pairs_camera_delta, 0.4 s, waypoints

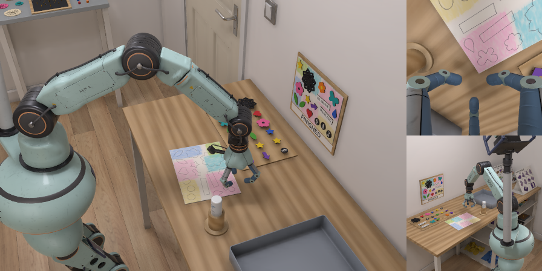R 113 150 1505, 1 76 65, 73 -45 51, 48, tips 0 -32 133, 28 16 133, -28 16 132. Base. Camera 1968, -1 -76 -65

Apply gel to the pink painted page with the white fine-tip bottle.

position x=-60 y=-13 z=-93 rotation rx=+0.0 ry=-5.2 rz=-4.4 grip=+1 thumb thumb_x=+0 thumb_y=+0 thumb_z=+0 index index_x=+0 index_y=+0 index_z=+0 middle middle_x=+0 middle_y=+0 middle_z=+0 | base forward=+0 left=+0 turn_left=+0.0
